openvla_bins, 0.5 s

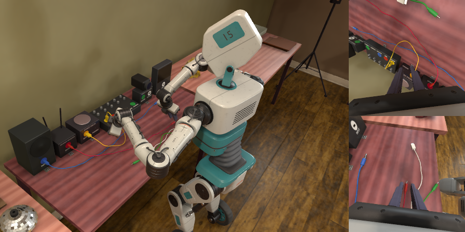R -6 8 1813, 20 46 87, 79 45 -42, 26. L -322 67 1513, -41 26 88, -21 91 -37, 26. Base. Camera 1180, 11 -78 -61

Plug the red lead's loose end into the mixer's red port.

125 150 146 128 130 129 51 128 128 128 128 128 128 51 128 128 128
